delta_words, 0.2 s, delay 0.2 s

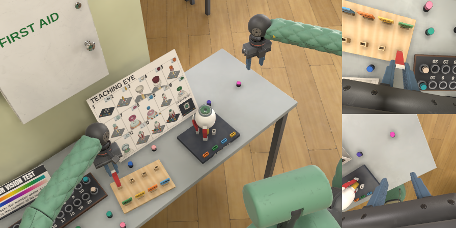R 266 1177 1186, 0 100 0, 93 0 38, 51. L -338 1307 764, 10 98 -18, -88 0 -48, 18. Base. Camera 1418, -6 78 62, 100 8 0

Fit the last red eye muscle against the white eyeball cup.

R right 0 tipaway 0 L right 1 up 25 close 7 B500500500
